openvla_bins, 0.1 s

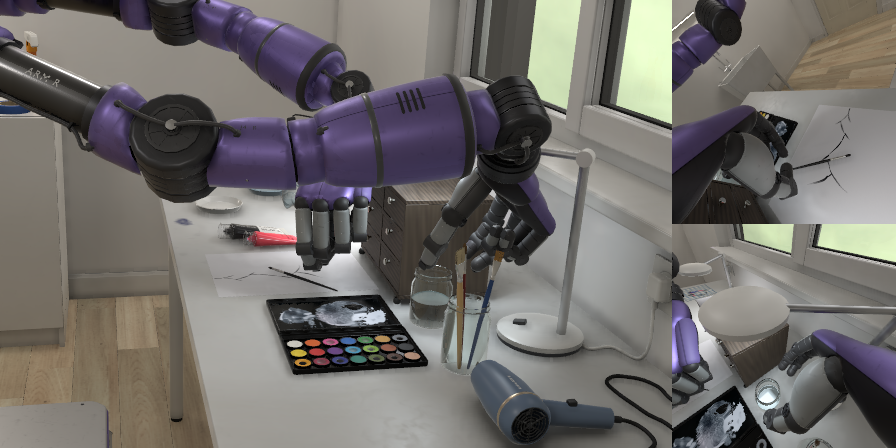R 200 52 1472, -47 74 48, 71 -1 71, 96, tips 26 21 218, 41 142 220, 11 143 219, -17 70 116, -38 69 104. L -25 80 1649, 2 96 27, 28 -26 92, 2, tips 29 -61 196, 33 -103 198, 8 -76 130, -17 -70 116, -37 -69 105. Camera 623, 5 -95 -31

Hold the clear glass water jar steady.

128 128 128 128 128 128 145 128 128 128 128 128 128 128 128 128 128 128 128 128 128 128 128 128 128 128 128 128 3 128 128 128 128 128 128 128 128 128 128 128 128 128 128 128
